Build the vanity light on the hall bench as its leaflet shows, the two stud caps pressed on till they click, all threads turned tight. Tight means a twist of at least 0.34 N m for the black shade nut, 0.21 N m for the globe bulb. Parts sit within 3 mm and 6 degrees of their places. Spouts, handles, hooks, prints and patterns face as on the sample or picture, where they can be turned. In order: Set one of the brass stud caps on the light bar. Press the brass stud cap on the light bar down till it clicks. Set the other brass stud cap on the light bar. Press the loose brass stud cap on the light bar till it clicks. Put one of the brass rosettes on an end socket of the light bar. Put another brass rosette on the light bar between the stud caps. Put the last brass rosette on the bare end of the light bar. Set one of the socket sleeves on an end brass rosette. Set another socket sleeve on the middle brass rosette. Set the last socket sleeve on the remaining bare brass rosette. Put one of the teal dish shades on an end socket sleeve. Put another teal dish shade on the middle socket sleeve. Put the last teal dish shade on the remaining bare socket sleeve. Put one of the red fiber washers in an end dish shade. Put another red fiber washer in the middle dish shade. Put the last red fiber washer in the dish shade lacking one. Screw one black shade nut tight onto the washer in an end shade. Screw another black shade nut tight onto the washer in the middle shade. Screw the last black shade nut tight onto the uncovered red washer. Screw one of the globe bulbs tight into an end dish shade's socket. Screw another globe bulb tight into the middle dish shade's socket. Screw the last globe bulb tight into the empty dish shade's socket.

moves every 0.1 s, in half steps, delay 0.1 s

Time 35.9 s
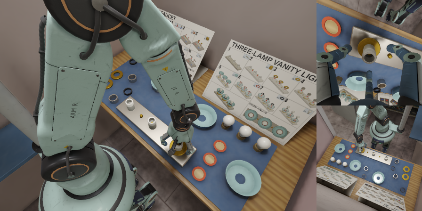C556 R514656315501600500443500582093t500445646i547527647m453527647e472516305

R444474583500502500500
R437488589500504502500
R435498589
R437504589502502502500
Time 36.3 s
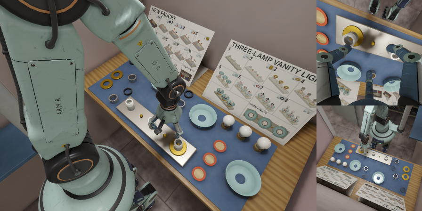C556 R501651333501600499444501583094t500445646i547527647m453527647e464514308

R435508591502504500500
R437508591
R437508589502502502500
R435508589502502502500
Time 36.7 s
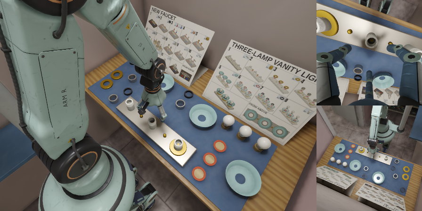C556 R488652352501600499446501584094t500445646i547527647m453528647e461516316

R435508591502504502500
R435508591
R435508591502504502500
R435508591
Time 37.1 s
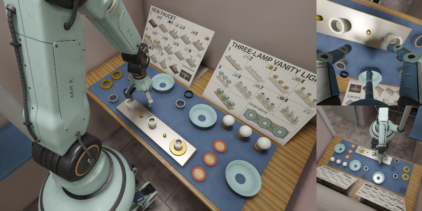C556 R474653371501600500448501585094t500445646i547527647m453528647e458519327

R435508591500502500500
R437508591500502500500
R435510591502504502500
R437508589
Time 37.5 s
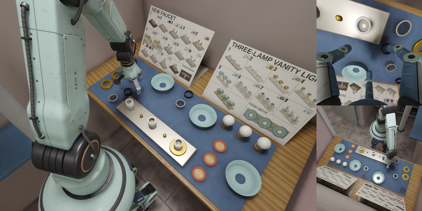C556 R460655391501600499450501587094t500445646i547527647m453528647e452525339

R437506589502502502500
R437508589502504500500
R437510589
R437514587502502500500
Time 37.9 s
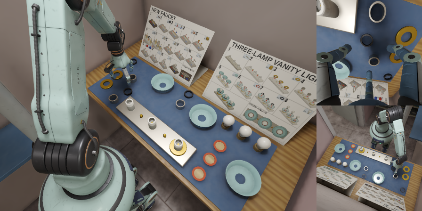C556 R446656410501600500452501588094t500445646i547527647m453528647e446534350

R439524587502502502500
R442536583502504502500
R450554570
R461568554500502500500
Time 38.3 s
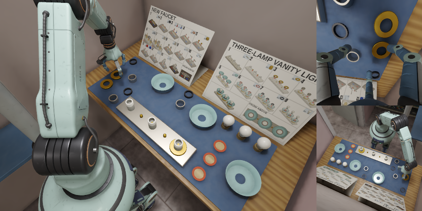C556 R433662429500600500454500589094t500445646i547527647m453528647e439548363

R476562533502502500500
R491548514502502500500
R500524502
hold
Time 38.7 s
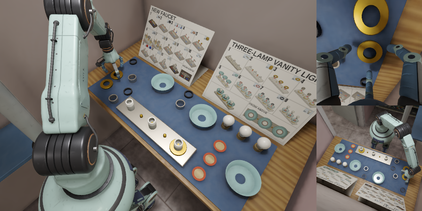C556 R429674435500600499455501590094t500445646i547527647m453528647e437557368

R500500500
hold
hold
hold
R500514500t500513501i490494500m510494500
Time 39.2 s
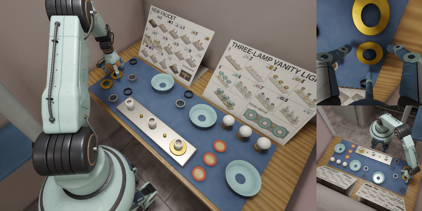C556 R429674435500600500455500590094t500445646i547527647m453528647e437556368

R500528502
R500526502t500511500i490494500m510494500
R500514502t500503499i495497499m505497499
Rt500506498i491495498m508495498
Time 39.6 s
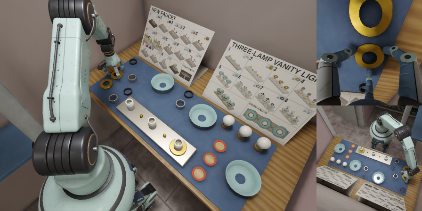C556 R429679435500600500455500590072t500457647i539522647m461522647e437559370

Rt500509498i488493498m512494498
hold
Ri489494498
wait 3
R500486498t500513497i484491496m517491496
R502466496t500514497i482490495m518490495
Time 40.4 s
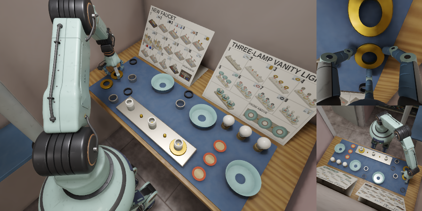C556 R429679435500600500455500590070t500458646i538521646m462522646e437559369

R511436483
R520420465i483490496m517490496
R535424444t500512498i483491496m516491496
R546444426
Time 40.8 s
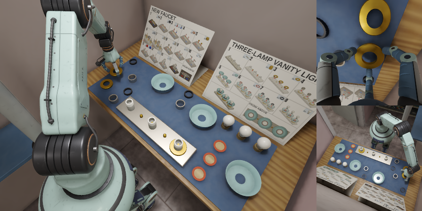C556 R432665430500600501455500589069t500458646i537521646m463521646e440545361

R550462417i484491497
R555474411t500511498i485492497m515492497
R557482409
R557486409m514492497
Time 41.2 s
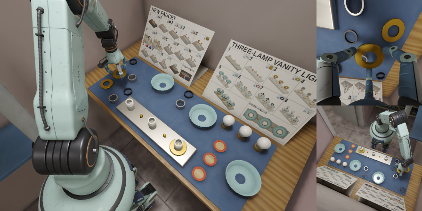C556 R443657411500600501455499589069t500458646i538521646m463521646e446532348

R555490409i486492497
R557490409t500510498
R557490409
R557490409
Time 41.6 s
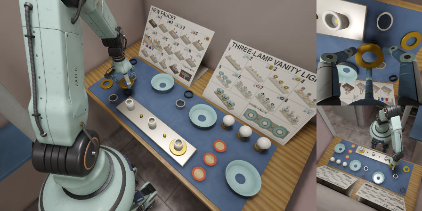C556 R456655392500600501455499589070t500458646i538521646m462521646e452523336

R557490409
R555488409
R555488409
R557490411
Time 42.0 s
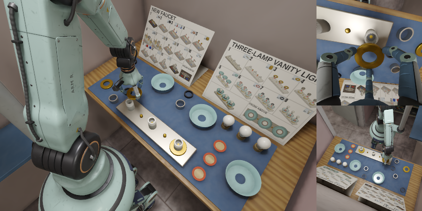C556 R468653372500600501455499589070t500458646i538521646m462521646e456517323

R557492409
R557496409500502500500
R555504411
R552514419
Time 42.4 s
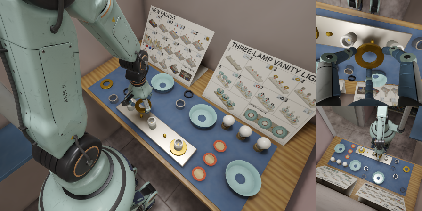C556 R480652352500600501456499590070t500458646i538521646m462521646e458514312

R535524444
R520528471
R506520492
R502508500
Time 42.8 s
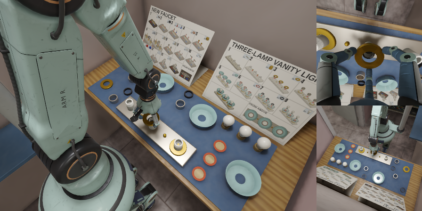C556 R486656341500600501456499590070t500458646i538521646m462521646e463515313

hold
hold
hold
R500504500
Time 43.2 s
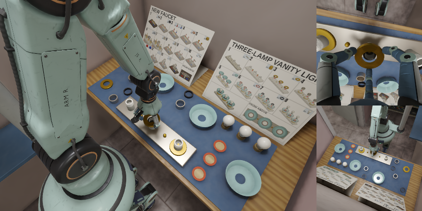C556 R486657341500600500456500590070t500458646i538521646m462521646e463515314

R500508502
R500512502
R500518500
R500532500
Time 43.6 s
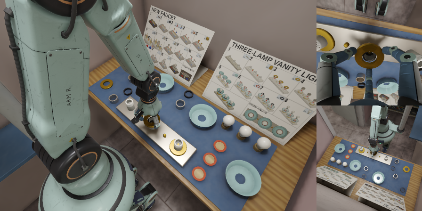C556 R486660341500600500456500590070t500458646i538521646m462521646e465517316

R500546500
R500554500
R500552500
R500534500
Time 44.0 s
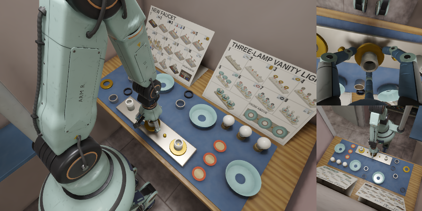C556 R486671342500600500456500590070t500458646i538521646m462521646e473524325

R500516500
R500506498
hold
hold
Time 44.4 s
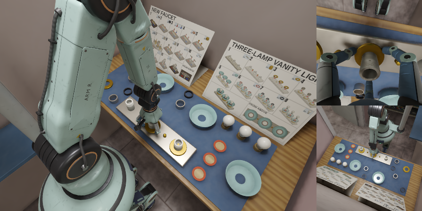C556 R486673341500600500456500590070t500458646i538521646m462521646e474525327

hold
Rt500505499i493496499m507496499
R500498500t500499500i499500500m500500501
R500496500t500498500i502501500m498501500
R500494500t500496500i503502500m497502500
R500480500t500490500i509505500m492505499
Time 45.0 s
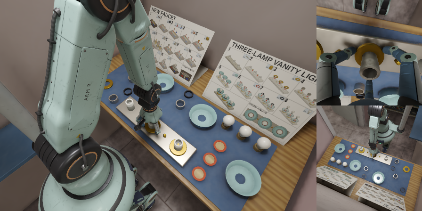C556 R486672341500600500456500590074t500455646i539522647m460523647e474525326

R500462500t500489500i509505500m492505500
R498432502i506504500
R492414508t500497500
R470424532
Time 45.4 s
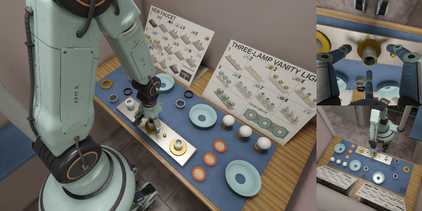C556 R486659342500600501456500590093t500445646i547527647m453527647e464516315

R445450559498502500500
R430474576
R426492580500502502500
R422504582500502502500
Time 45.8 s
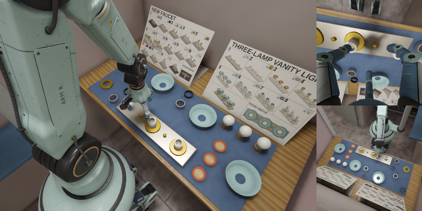C556 R472651357501600500457501590094t500445646i547527647m453527647e456514316

R422508582500502502500
R422510582502502502500
R424512584502502502500
R422512582500504502500
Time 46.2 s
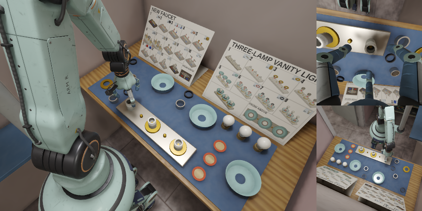C556 R456653374501600500459501591094t500445646i547527647m453527647e451518327

R422512584
R422510584502502500500
R424510582502502500500
R422514582502502502500
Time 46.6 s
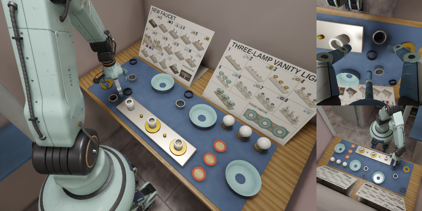C556 R439655392501600499461501592094t500445646i547527647m453527647e444524339

R424518580502502502500
R426526578
R430538574502502502500
R441558563
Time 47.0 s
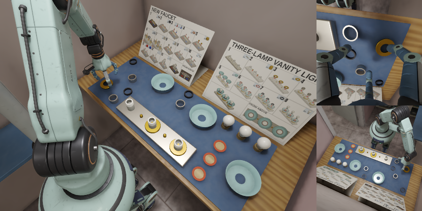C556 R423660409500600500462501592094t500445646i547527647m453527647e436534351

R453572552500502500500
R472564531500502500500
R489548511502502500500
R498526502
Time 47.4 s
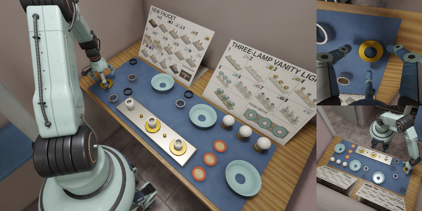C556 R416673416501600499463501593094t500445646i547527647m453527647e431546361

hold
hold
hold
hold
R498514500t500513500i490494500m510494500
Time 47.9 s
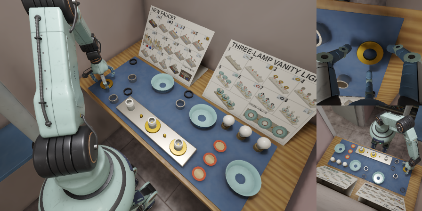C556 R416674416500600500463500593094t500445646i547527647m453527647e431546361

R498528502
R498526502t500511500i490494500m510494500
R500514502t500503500
R500506500t500505499i492496498m508495498
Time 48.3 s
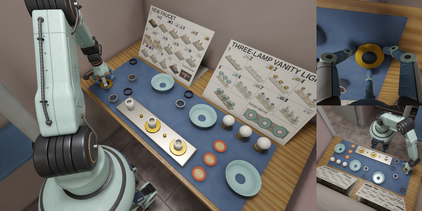C556 R416679417500600500463500593072t500456647i538522647m461522647e430549364

Rt500509499i489494498m511494498
hold
hold
Rm511494498
Rt500507498
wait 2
R504488494t500512498i485492497m516491497
R511470487t500514497i482490495m519489495
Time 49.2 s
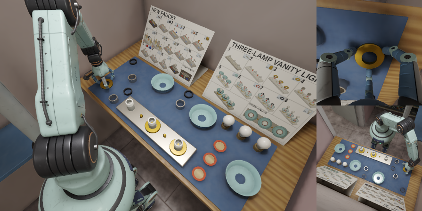C556 R416679417500600500463500593070t500458646i538521646m462522646e431548363

R528452467t500515497i481490495
R547444448t500514497i482490495
R557446437t500513497i483491496m517490496
R560454431t500512497i484491496m516490496
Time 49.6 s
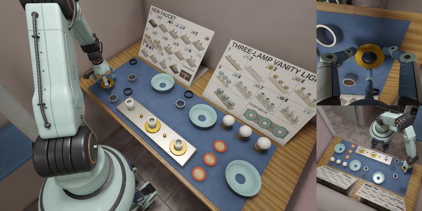C556 R423669408500600500463500593069t500458646i537521646m462522646e436536354

R562460429
R564460429t500511498i485492497m515491497
R564460427
R562462429
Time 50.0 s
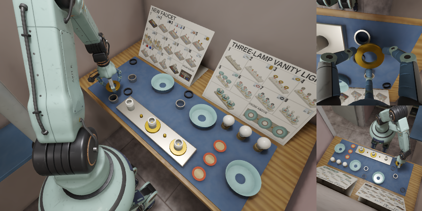C556 R436660393500600501463499593070t500458646i537521646m462521646e444525341

R564466429
R564472427498500500500
R566482425
R560494433
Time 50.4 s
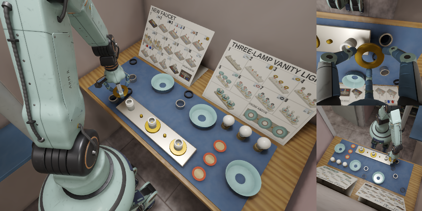C556 R450653377500600500463499593070t500458646i537521646m462521646e450518327

R540512454
R519526477
R506522492
hold
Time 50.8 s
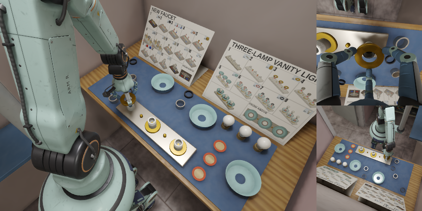C556 R458656368500600500463500593070t500458646i537521646m462521646e453518326

hold
hold
hold
R500506502
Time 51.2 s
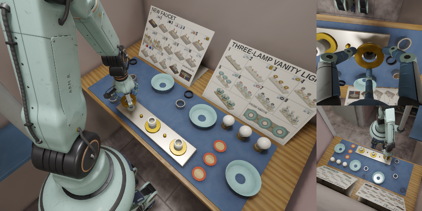C556 R458656368500600500463500593070t500458646i537521646m462521646e453518326

R500510502
R500514502
R500518500
R500532500
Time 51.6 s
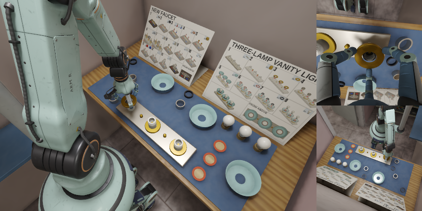C556 R458659369500600500463500593070t500458646i537521646m462521646e453520329

R500546500
R500554500
R500552500
R500534500
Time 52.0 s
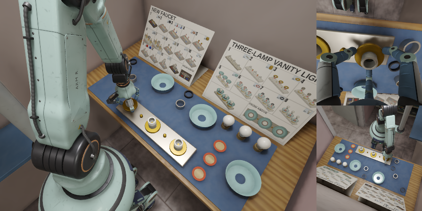C556 R458669369500600499463501593070t500458646i537521646m462521646e455526339

R500516500
R500504500
hold
hold
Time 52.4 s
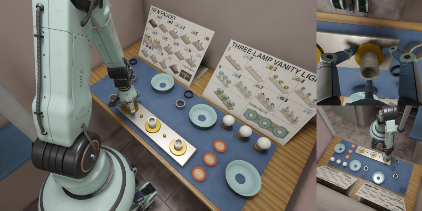C556 R458673369500600500463500593070t500458646i537521646m462521646e456528341

Rt500506499i493496499m508496499
R500498500t500501500i499500500m500500501
Rt500498500i502501500m498501500
R500496500t500496500i503502500m497502500
R500490500t500494500i505502500m496502499
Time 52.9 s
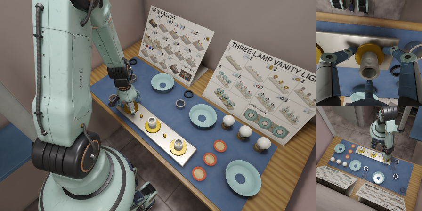C556 R458672369500600500463500593074t500456646i539523646m460523647e456527341

R500486500i504502500
R500486500m498501500
R500488500
R500492500
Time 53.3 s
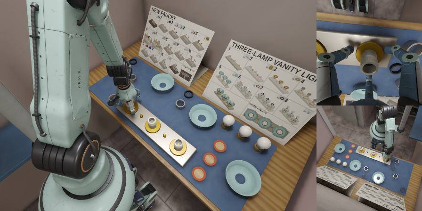C556 R458669369500600500463500593083t500451646i543524646m457525647e455525338

hold
R500500500
hold
R500498500500502500500t500505500i496498500m505498500
R500482500500506500500
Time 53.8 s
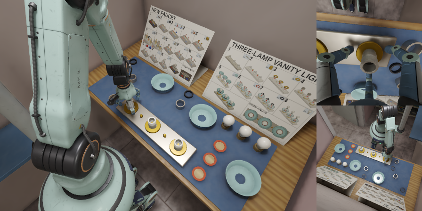C556 R458669369500600500464500593081t500452646i542524646m457524647e455525338

R498462500500512500500t500505500i496498500
R494434504500518500500t500504500i496498500m504498500
R483418511500520500500t500505499i494496499m506496499
R454438530500522500500t500502500i498499500m503498500
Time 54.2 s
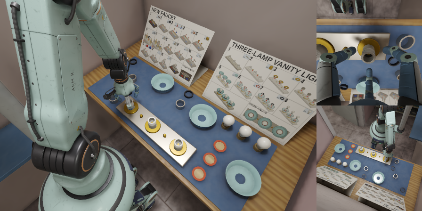C556 R456656370500600500475500597069t500458646i537521646m463521647e452518327

R425472548500522500500t500507499i492495498m508495498
R413508560500522500500t500499501i501501501m499501501
R417534558500522502500
R429560546500522502500m496502501
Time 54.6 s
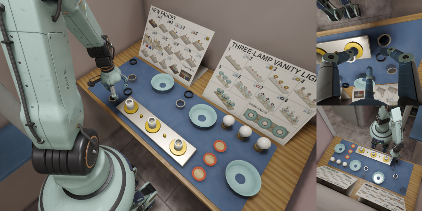C556 R439655381501600500492500600064t500460647i535520646m465520647e445520333

R448576535500520502500
R469570520500518502500
R488550507502514500500
R498526500502508500500
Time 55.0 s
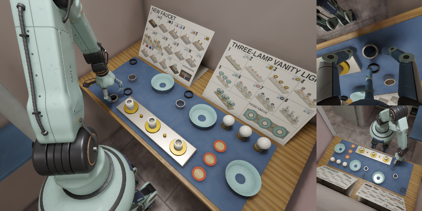C556 R432669386500600500505500600067t500458647i536521647m464521647e440530346

hold
hold
hold
hold
R500524502t500512500i489494500m511494500
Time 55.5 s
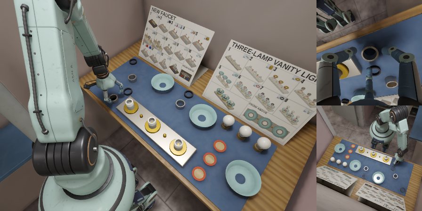C556 R432670386500600500506500600067t500458647i536521647m464521647e440530347

R498546502
R498540502t500505500i496497500m504498500
R500520500t500505498i494496498m506496498
Rt500508497i490494496m510494496
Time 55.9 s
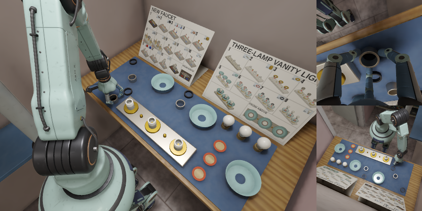C556 R431677387500600500506500600048t500468647i528516647m472516647e440535353

Rt500511497i487493496m513493496
R500500500
Ri490494497
Ri490493496
hold
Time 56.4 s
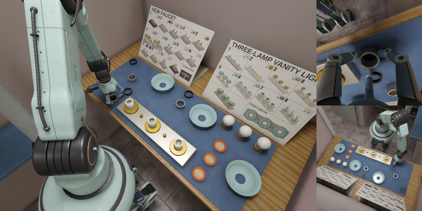C556 R431678386500600500506500600044t500471646i526515646m474515646e440535353

hold
R500482500t500512496i485491494m516491494
R504462498t500514495i483490492m518490492
R513440491
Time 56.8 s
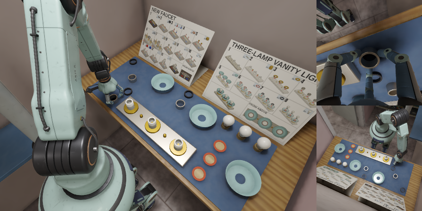C556 R431675387500600500506500600043t500471646i526515646m474515646e440533350

R525426483i483490493m517490493
R539424474
R552436465
R562448459
